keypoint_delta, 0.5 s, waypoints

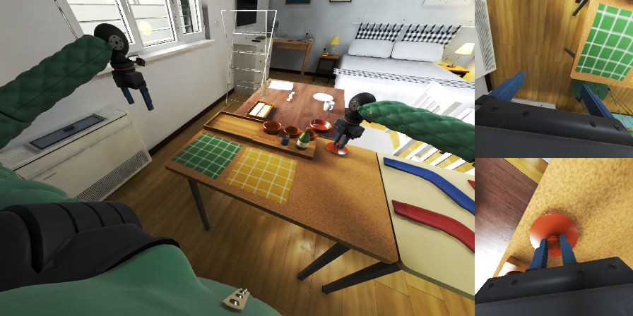R 501 494 611, 0 100 0, 36 0 -93, 24. L -399 289 622, 0 100 0, 88 0 -48, 110. Base. Camera 528, 0 69 72, 100 0 0

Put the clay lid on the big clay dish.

R495470499508500480492500524 L500500500500501500500500501 B500501500
